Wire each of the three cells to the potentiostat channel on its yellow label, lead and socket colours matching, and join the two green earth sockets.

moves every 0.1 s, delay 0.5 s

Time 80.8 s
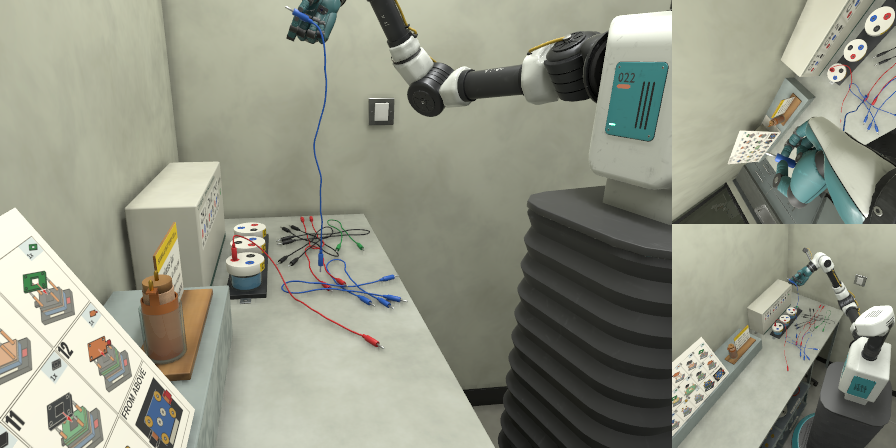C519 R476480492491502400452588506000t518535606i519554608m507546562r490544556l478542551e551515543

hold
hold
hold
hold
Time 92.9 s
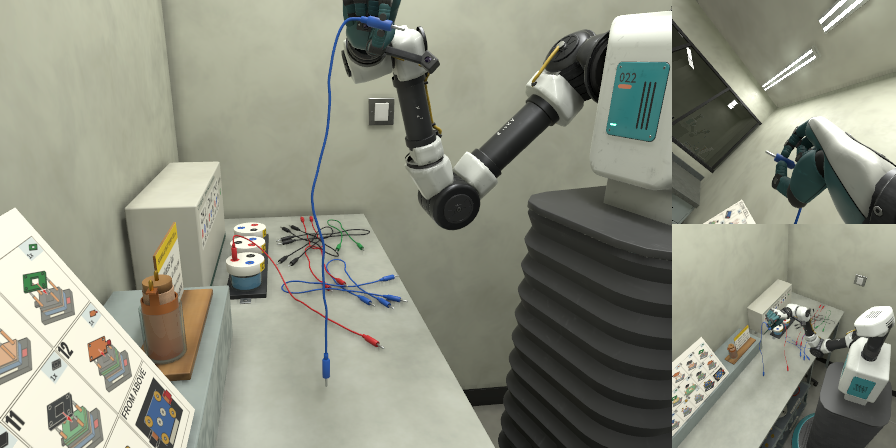C519 R506488407486528405514406470001t519533607i519553608m507546562r490544555l478542550e548562477

hold
hold
hold
hold
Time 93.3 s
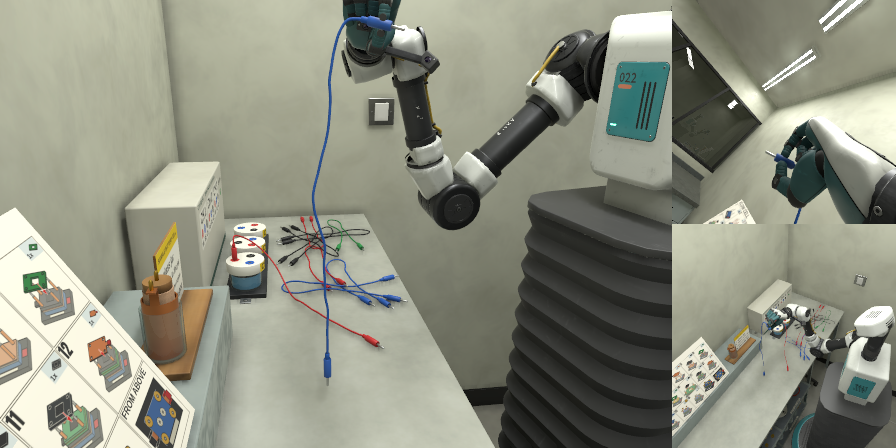C519 R506488407486528405514406470001t519533607i519553608m507546562r490544555l478542550e548562477

hold
hold
hold
hold
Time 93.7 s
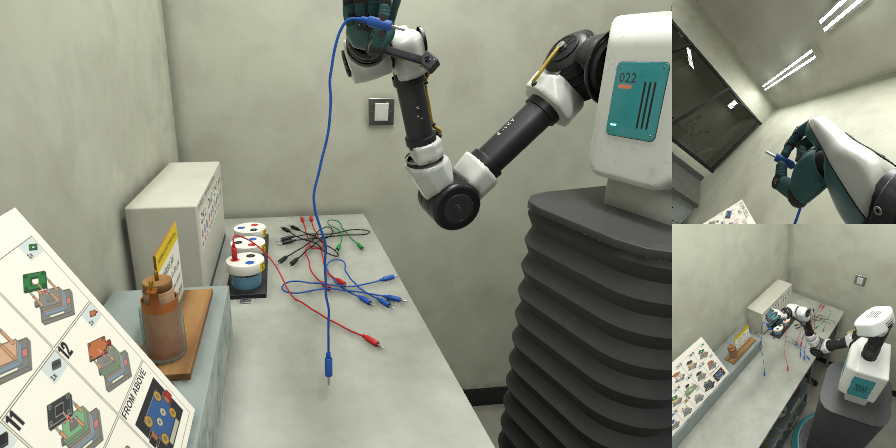C519 R506488407486528405514406470001t519533607i519553608m507546562r490544555l478542550e548562477

hold
hold
Rt500510495i503488491
R502499499
R501501500501502500500
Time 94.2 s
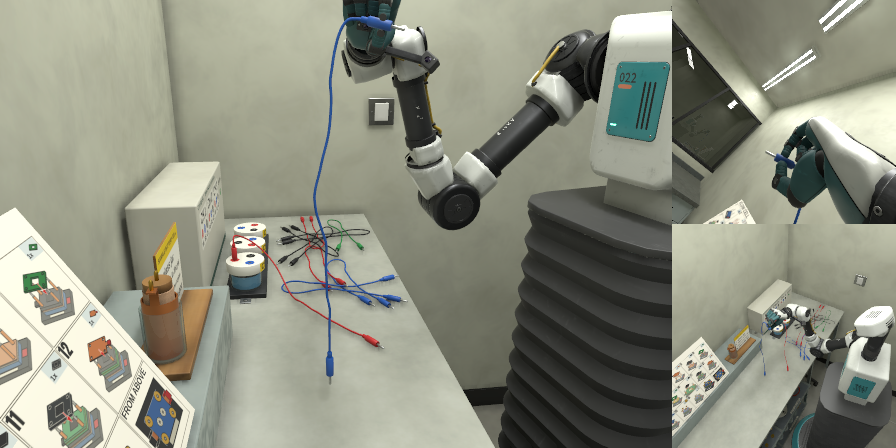C519 R506488407486528405514406470001t519533607i519553608m507546562r490544555l478542550e548562477

R500505502501504500500
R499509504501506500500
R499512506502507500500
R498513507502508500500
R498515508502509500500
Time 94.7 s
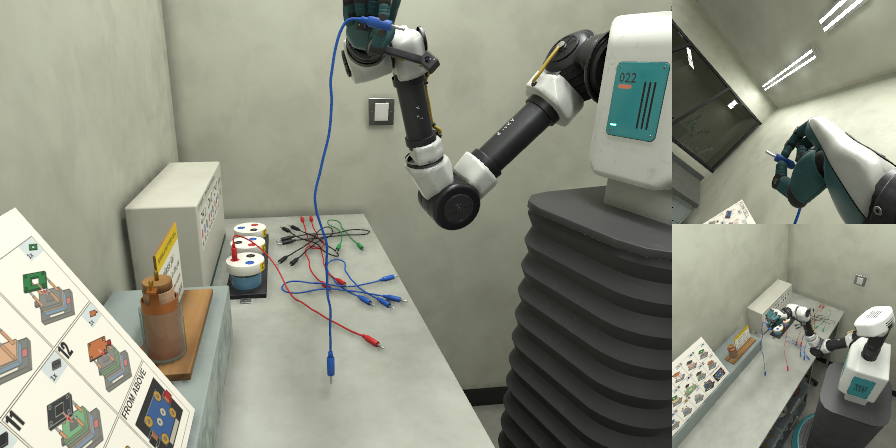C519 R506488407486529405514406470001t519533607i519554608m507546562r490544555l478542550e548563477

R497517508502510499500
R497518509502511499500
R496519510502512498500
R495519511502512498500
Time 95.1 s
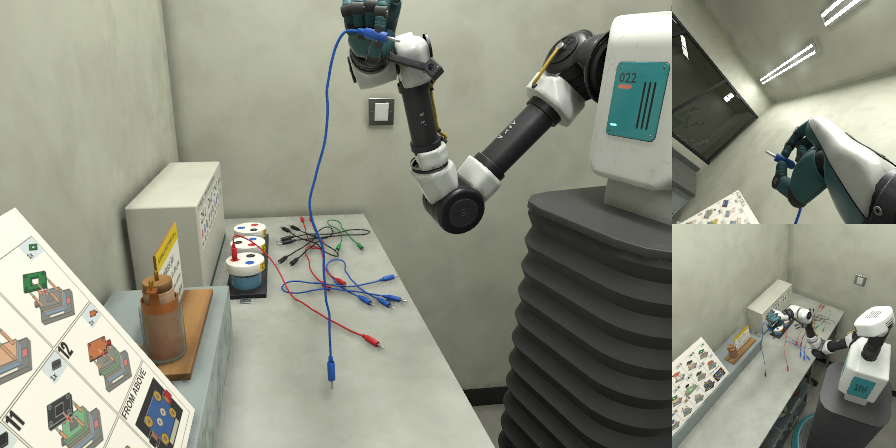C519 R505492409479530407512406467001t519533607i519554608m507546562r490544555l478542550e551565478

R495519512501512497500
R494519513501512497500
R493520514501513496500
R493520515502513496500
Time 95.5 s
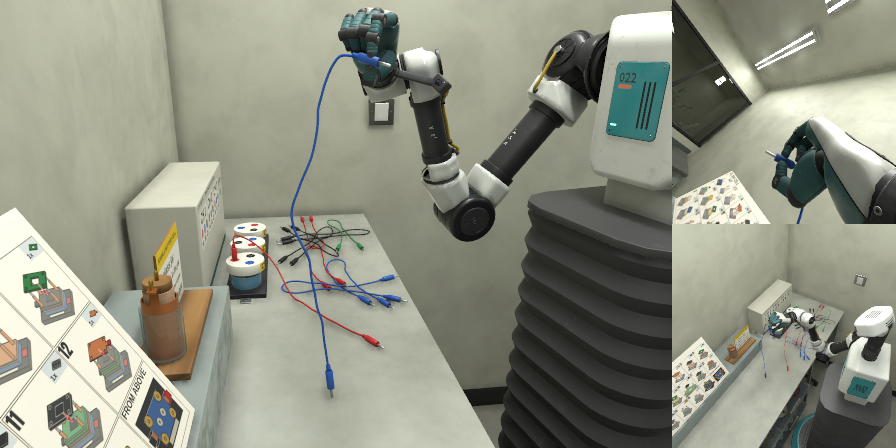C519 R503499413466533412506407463001t519533607i519554608m507546562r490544555l478542550e558571481

R492519516502513496500t499512494i503487490
R492519516502512496500t500514492i504485488
R492520517502512497500t500513493i503485489
R492519517502511497500t500510495i503488491
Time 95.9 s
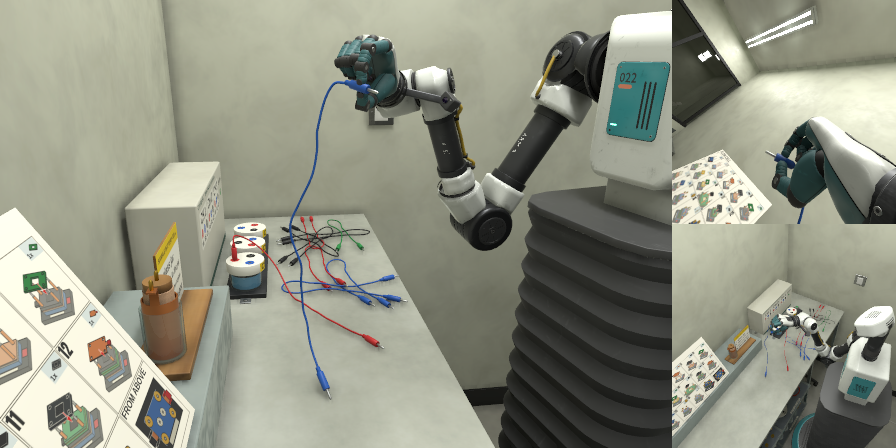C519 R499508419453536419495408462001t519533607i519554608m507546562r490544555l478542550e567576482

R492519517501511496500
R491520516501511495500
R492520516500510495500
R493520515499509496500
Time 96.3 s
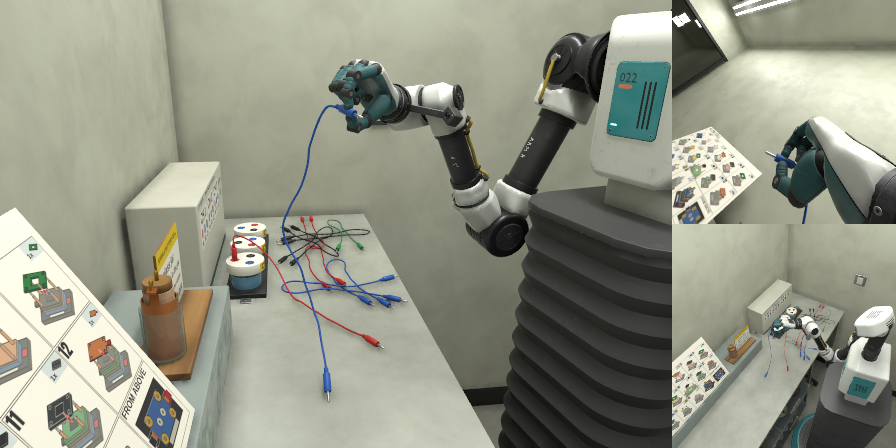C519 R495517426442541430482409461001t518534607i519554608m507546562r490544555l478542550e576580483

R493520515498509496500
R492520514496509496500
R491520514494509497500
R490520516493510499500
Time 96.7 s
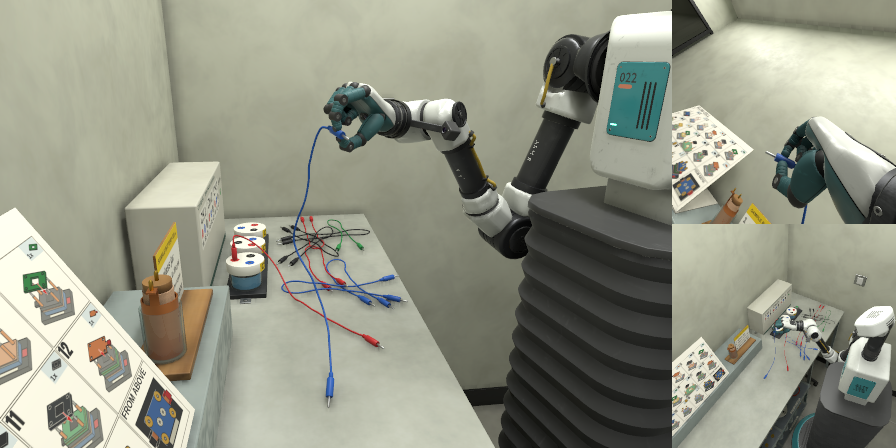C519 R491526435434546441471411464001t518534607i519554608m507546562r490544555l478542550e583582486

R487520521496513502500
R485520525500516506500t500511494i503486490
R485518525509517510500t500514492i503484488
R487517523517517512500t500516491i504483487
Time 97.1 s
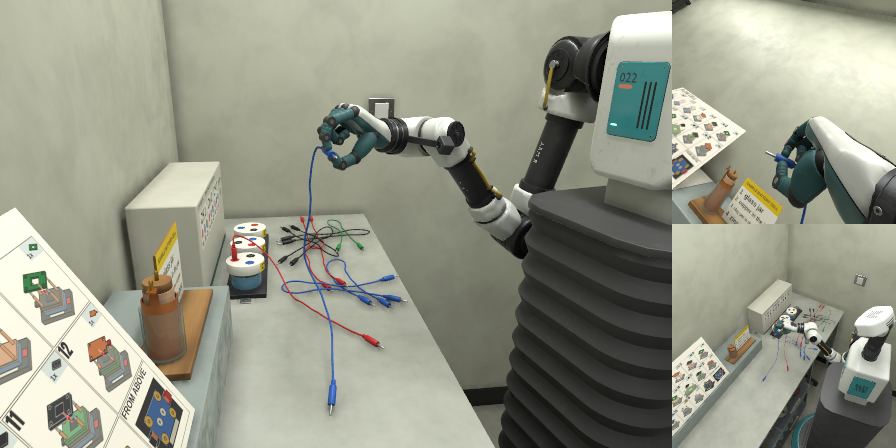C519 R488535442430548448462412471001t518534607i519554608m507546562r490544555l478542550e590583489

R490514518523516510500t501519489i504481484
R492514515526515506500t502521487i505479482
R493512514527515502500t502520488i505480483
R492513516526515498500t501515492i504483487m500500499l500501500
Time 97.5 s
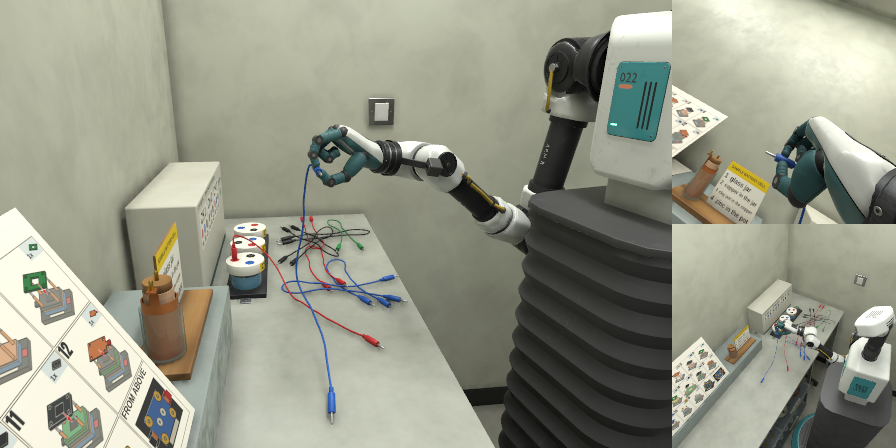C519 R482543451420543458460410484001t518534607i519554608m507546562r490544555l478542550e597584490

R490515519525516495500t500511494i503487490r500500499l500501499
R488516522524517492500t500509495i503488491
R484518524523517490500l501500500
R481518525522517489500t500511494i503486490m500500501r500500501
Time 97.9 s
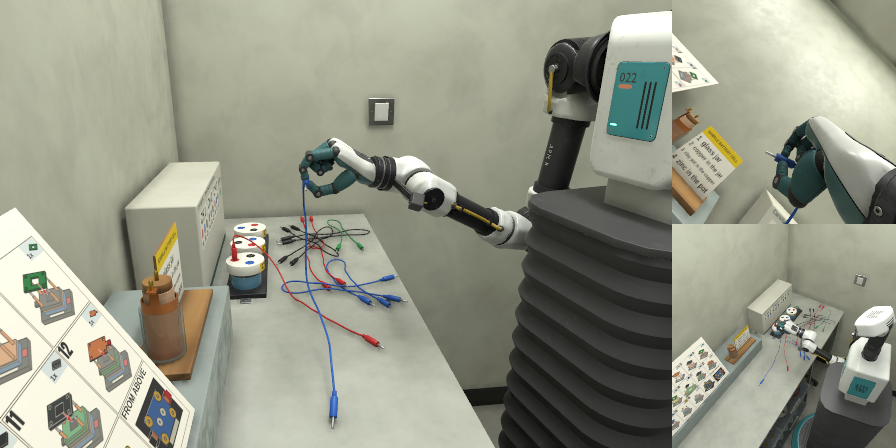C519 R477551462408539494466414462001t518534606i519554608m507546562r490544555l478542550e600584488

R478518526521515489500t500510495i503487491
R476519525520513490500t500512493i503485489
R475519524518511491500t500511494i503486490
R474520523517509492500t500510495i503487491
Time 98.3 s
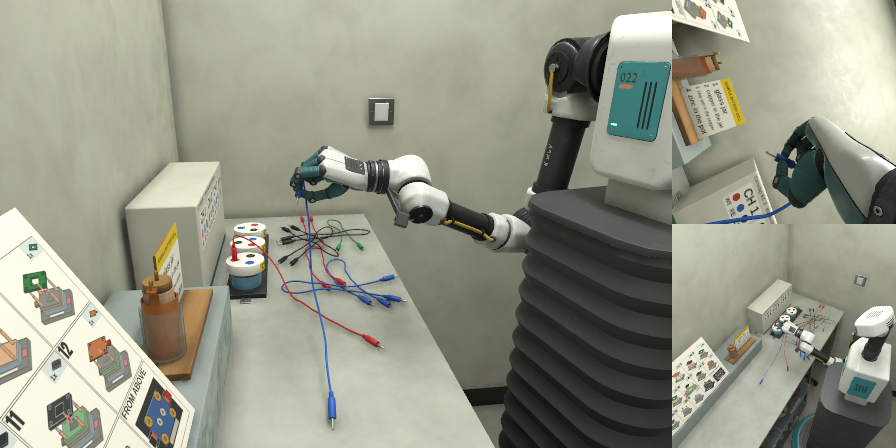C519 R473557471413542525451432445001t518534606i519554608m507546561r490544555l477542550e597584486

R475519520515506493500t500512493i503485489
R477519518514504494500t500511494i503486490
R478519516513503495500t500510495i503487491
R480520515512501496500t500511494i503486490
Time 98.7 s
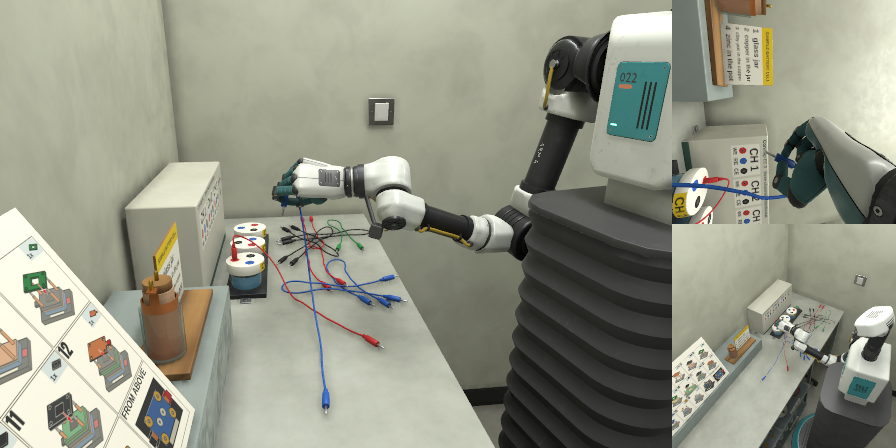C519 R463567485430541559428462442001t518534606i519554608m507546562r490544556l478542550e584582486

R482520513511500496500t500510495i503487491l500500501
R483519513510500496500
R485519512509499497500
R488518509507498497500
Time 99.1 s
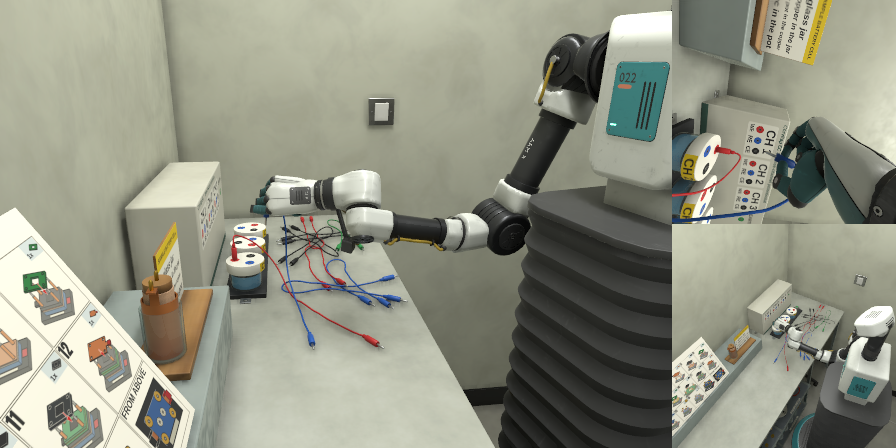C519 R454574493439534571421480442001t518534606i519554608m507546562r490544556l478542550e577580488

R494514505
R499508501
R502504499500500500500
hold
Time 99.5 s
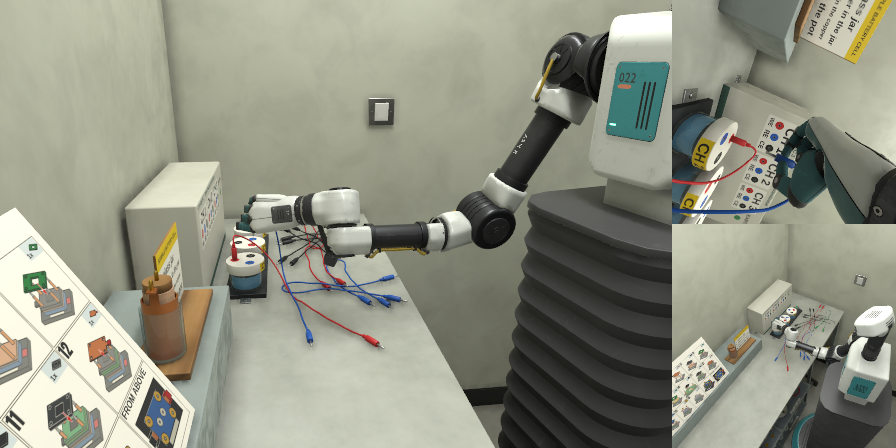C519 R446583500442526577419495441001t518534607i519554608m507546562r490544556l478542551e570577490

hold
hold
hold
R501497499
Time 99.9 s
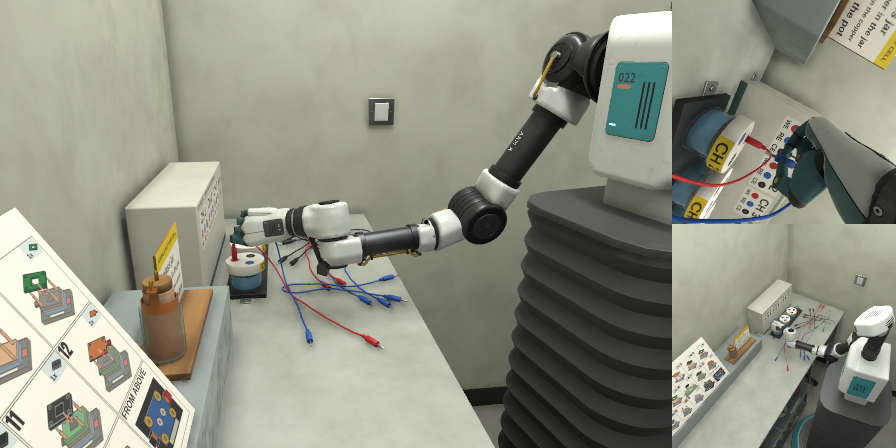C519 R442590503442523578420501440001t518534607i519554608m507546562r490544556l478542551e567575491

R500496500
hold
hold
hold
R501500499
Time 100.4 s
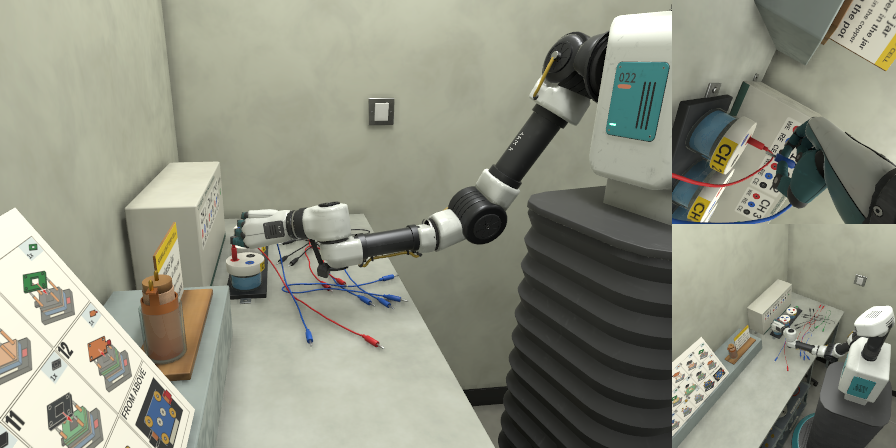C519 R442590503442523578420501440001t518534607i519554608m507546562r490544556l478542551e567575491

R502502499
R502503499499500501500
R502504499
R501504499499500500500
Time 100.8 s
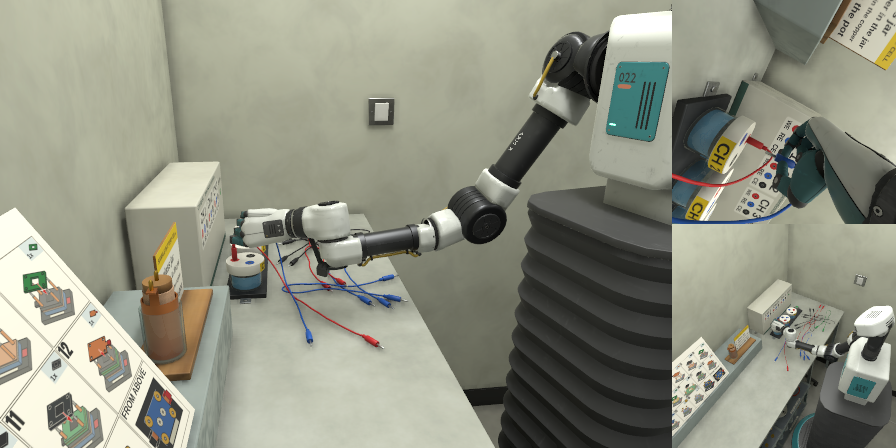C519 R442589503442523578420501440001t518534607i519554608m507546562r490544556l478542551e567575491

R501503499499500500500
R501502499
R502503499499500500500
R502503499
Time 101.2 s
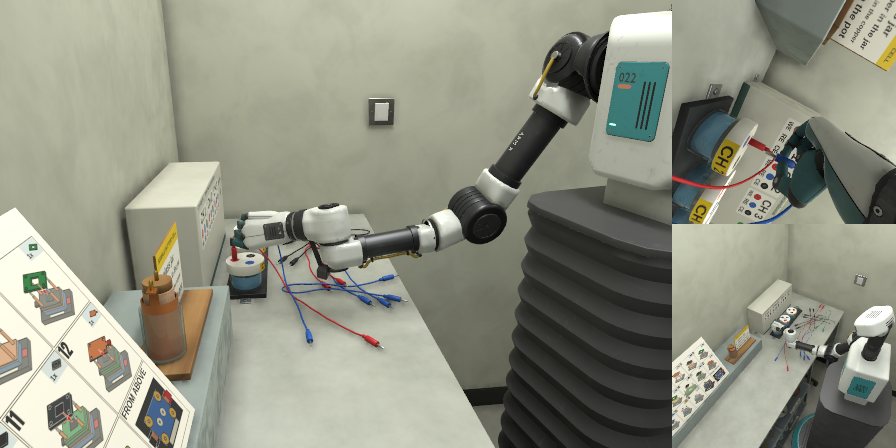C519 R442591503442523578420500440001t518534607i519554608m507546562r490544556l478542551e567575491

R502503499499500500500
R502503499
R501503500
R501503500
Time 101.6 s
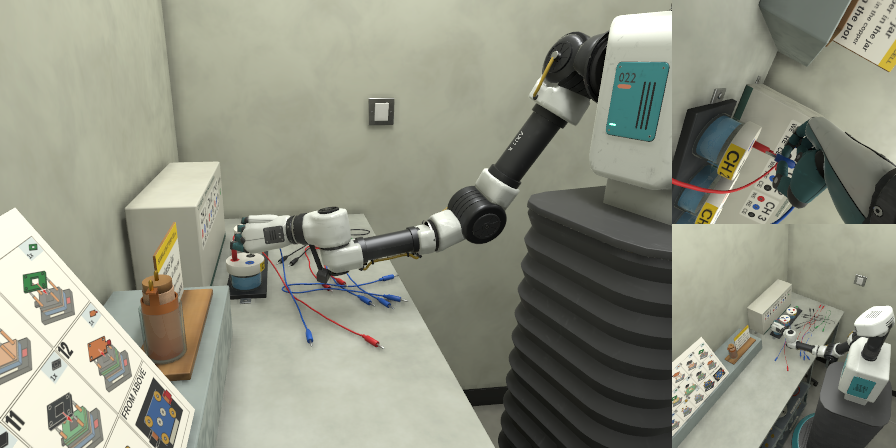C519 R442593502442524578420499440001t518534607i519554608m507546562r490544556l478542551e567575491

R501503499
R501504499
R501503499
R501503500
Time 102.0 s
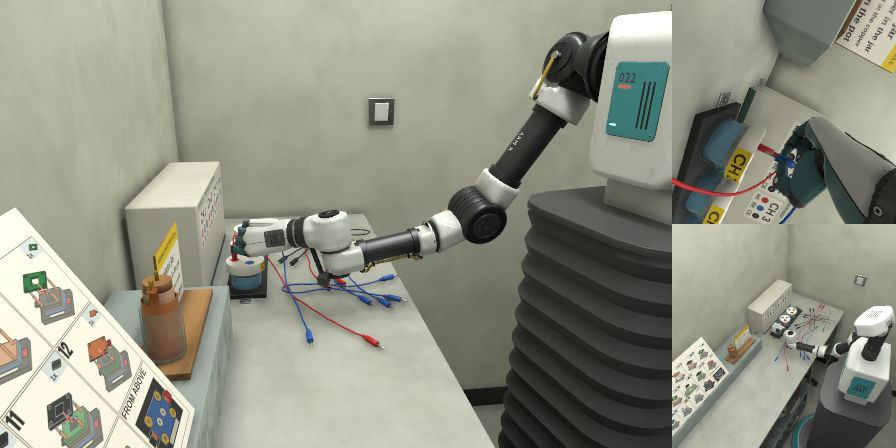C519 R442595502442525577420499440001t518534607i519554608m507546562r490544556l478542551e567575491

R501503500
hold
R502500499t500511494i503486490
Rt501513493i504484488
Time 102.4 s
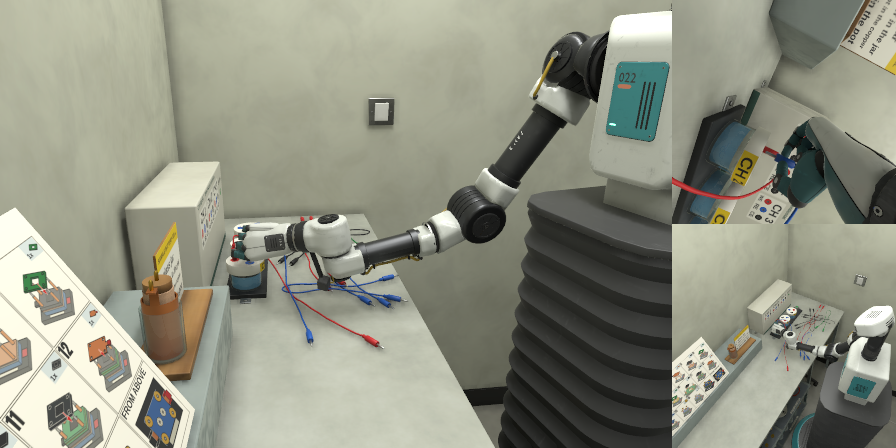C519 R442598502442525577420499440001t518534607i519554608m507546562r490544556l478542551e567575491

Rt501516491i504482486
Rt502518489i505480484
Rt503522486i506478481
R501499500i506477480
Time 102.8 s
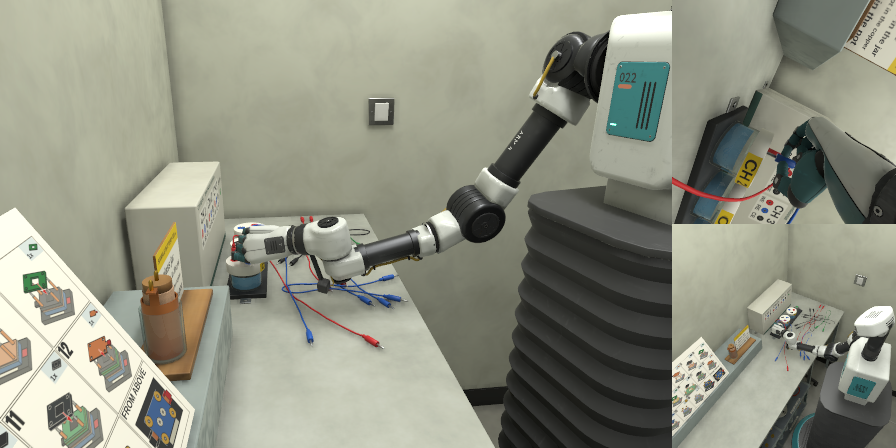C519 R442599502442525577420498440001t518534607i519554608m507546562r490544556l478542551e566575492

hold
R500499500
R499499500
R499499500
R499499501
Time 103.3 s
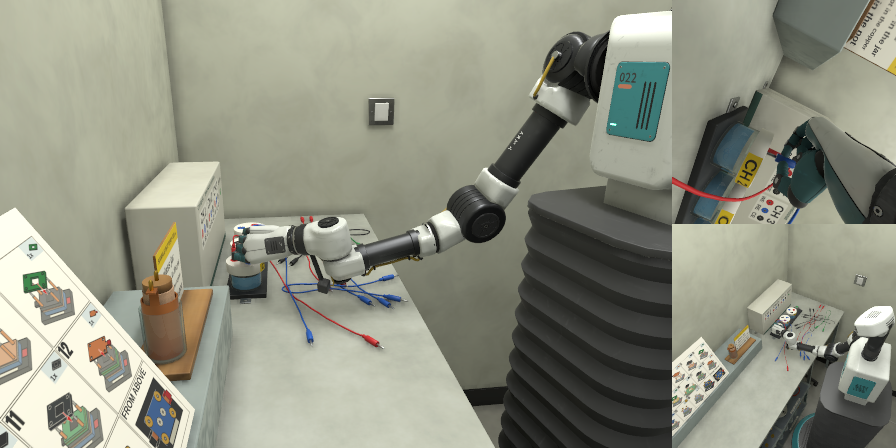C519 R442599502442525577420498440000t518534606i519554608m507546562r490544556l478542551e566575492

hold
R500499500
hold
hold
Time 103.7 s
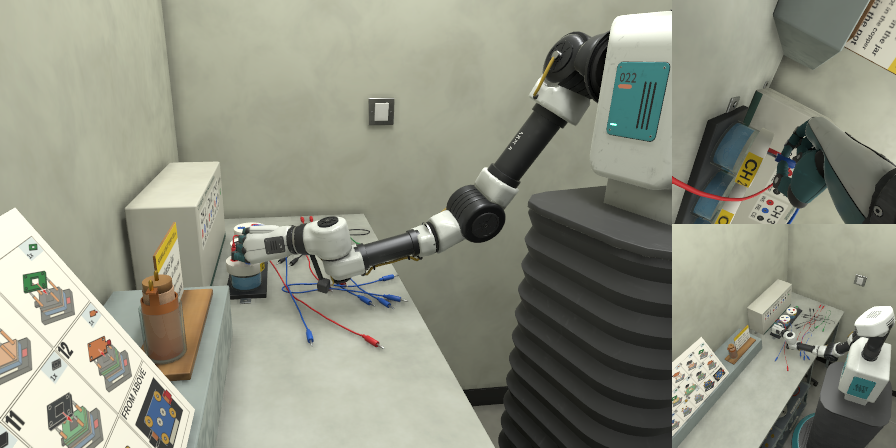C519 R442599502442525577420498440000t518534606i519554608m507546562r490544556l478542551e566574492

hold
hold
hold
R502499499
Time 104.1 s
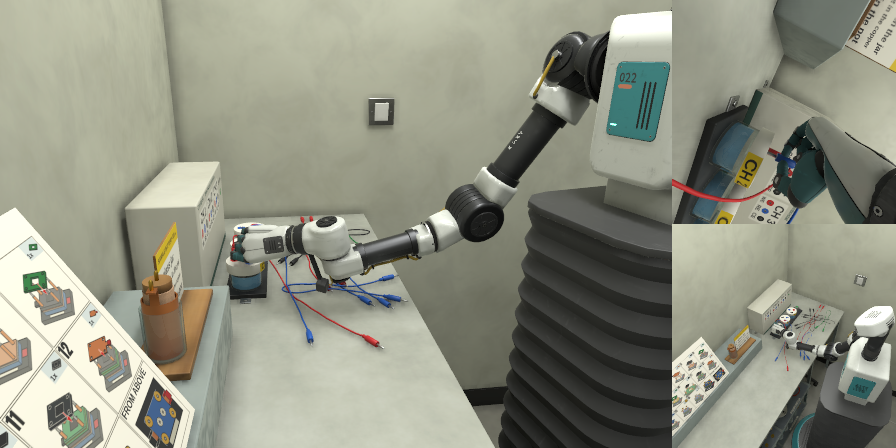C519 R441599503442525577420499440000t518534606i519554608m507546562r490544556l478542551e565574492

R503499498
R504499498
R505499497
R505499497
R505499497
Rt503521487i506478481
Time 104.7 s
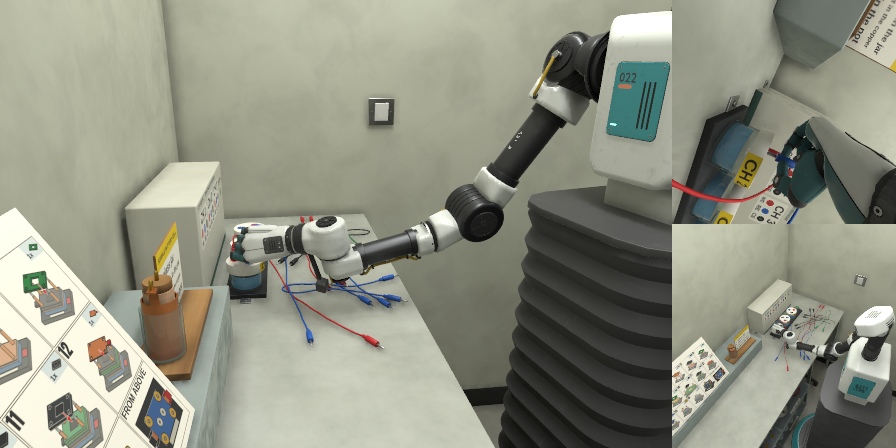C519 R442599503442525577420498440000t518534606i519554608m507546562r490544556l478542551e566574492

R502498499t502516490i505481485m500500499r500500499l500500499
Rt501512494i503485489m500500498r500501498
Rt501509496i503487491m500500499r500500499
hold
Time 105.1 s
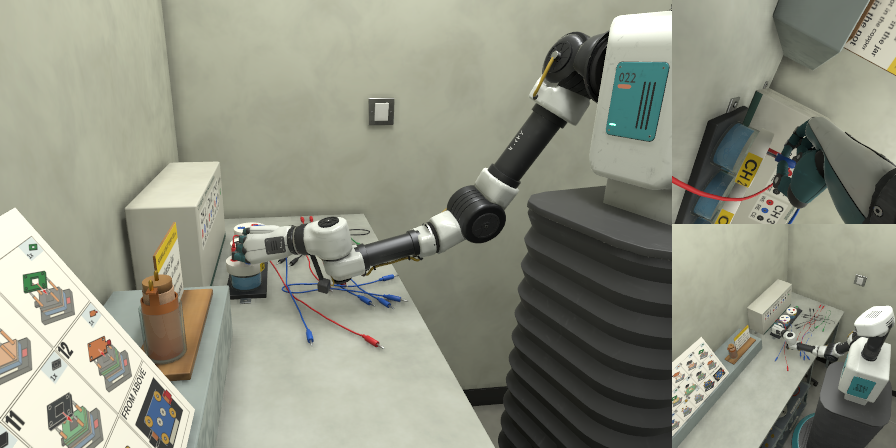C519 R443599502442525577420499440000t518534606i519554608m507546562r490544556l478542551e567575492

Rt501509495m500500501
hold
hold
hold
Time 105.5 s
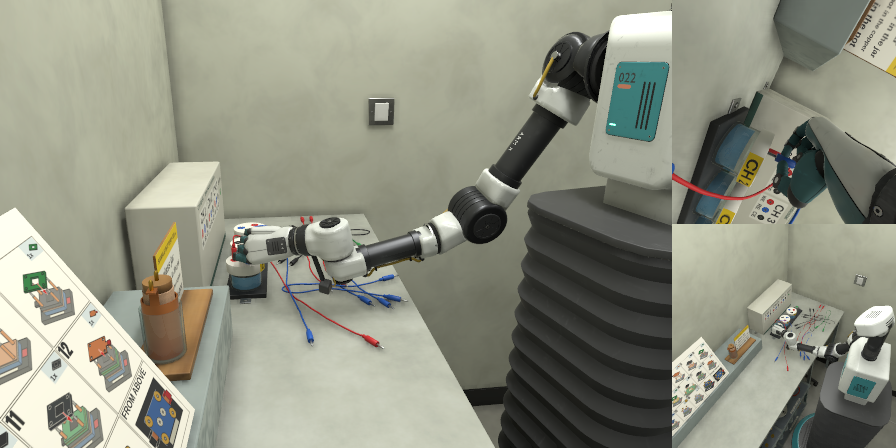C519 R443599502442525577420499440000t518534607i519554608m507546561r490544555l477542550e567575492

R500499500
R498499501
R498501501
R500502500
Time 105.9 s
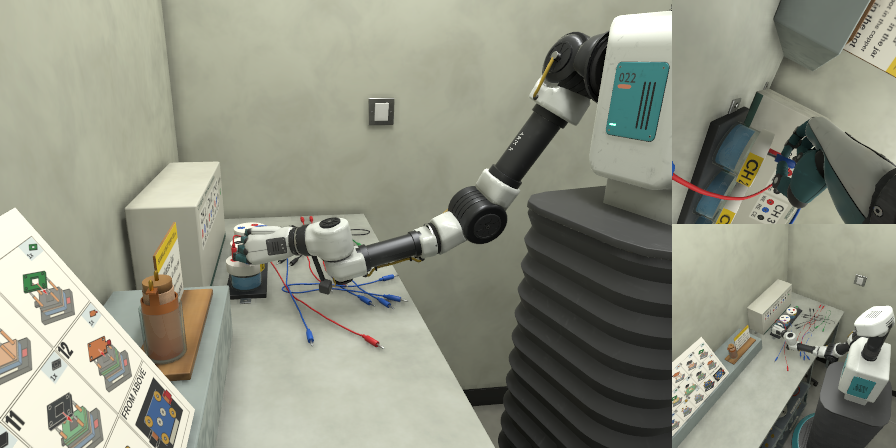C519 R443599502442525577420499440001t518534607i519554608m507546562r490544555l477542550e567575492

R501504500t501512494i503485489m500500501r500500501l501500501
R501505500t502515492i504483487
R501506500t503518490i505480484
R502507500t503520488i505479482
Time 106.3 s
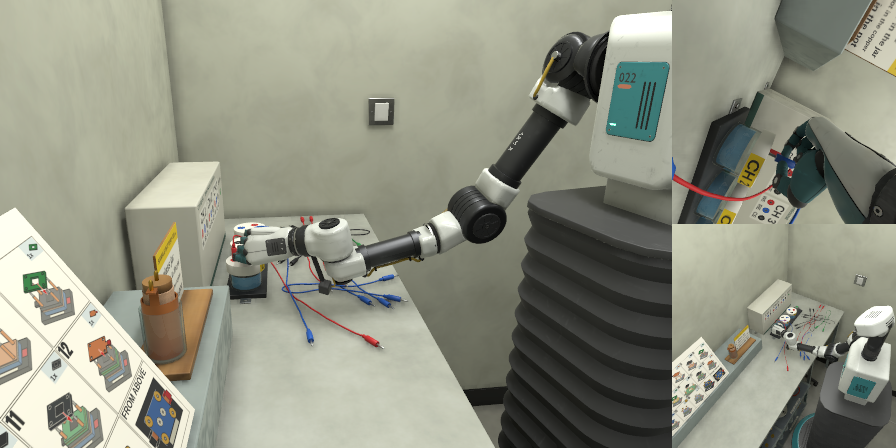C519 R443600502442525577420499440001t518534607i519554608m507546562r490544555l477542550e567575492

R501505501t503523486i506477480
R502506501
R502507501
R502508501t504522486
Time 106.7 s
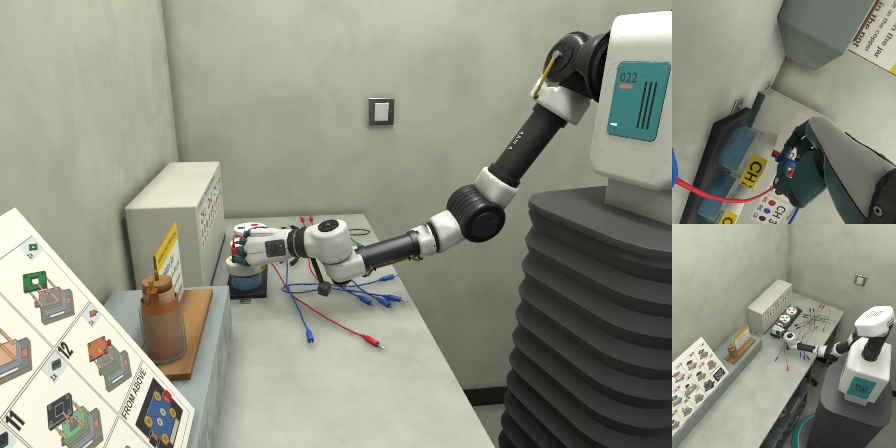C519 R442601502442525577420498440001t517534606i519554608m507546562r490544556l478542551e566574492

R503509501
R503511502
R503512502
R504513502t504522485i505478482
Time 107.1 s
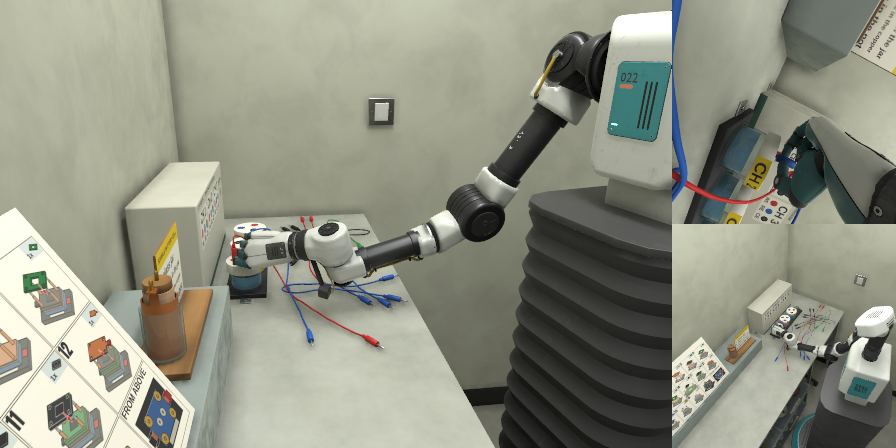C519 R443602502441525577420498440000t517535606i519554608m507546563r490544556l478542551e566574492

R503511502
R504512502500500499500
R504512502
hold
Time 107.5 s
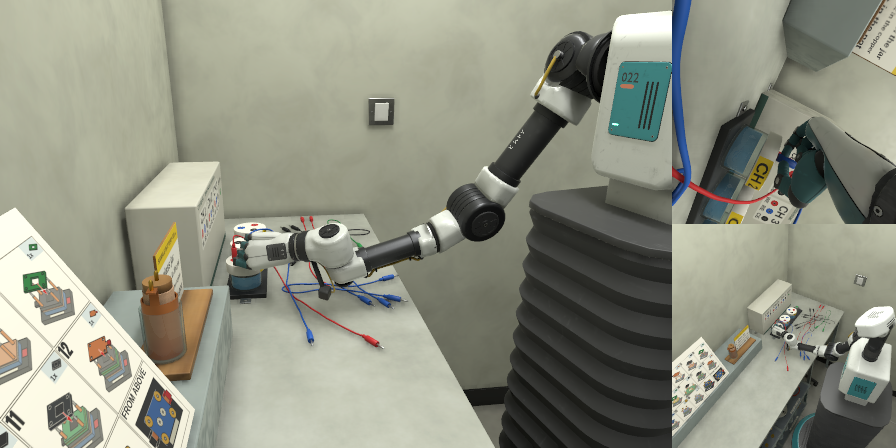C519 R443603502441524577420498440000t517535606i519554608m507546563r490544556l478542551e566574493

hold
hold
R503508501t505519489i505479485
R502505500t502508496i502490495
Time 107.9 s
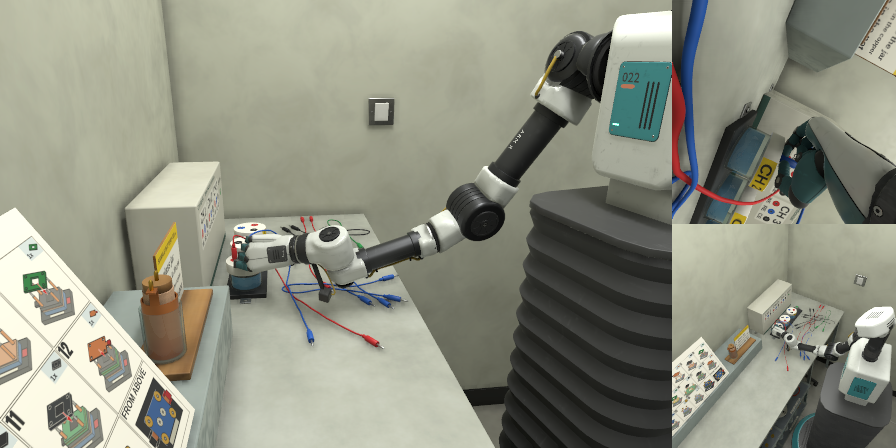C519 R443604502441524577420497440000t516536606i519555608m507546563r490544556l478542551e566574493

Rt500499500i500501500
R502504500t500497500i500502500
R504501499t500495500i499504500
R506494494t502492502i499507499m500499504r500498503l500498503
R511484486t502496501i499507499m500498507r500499503l500499503
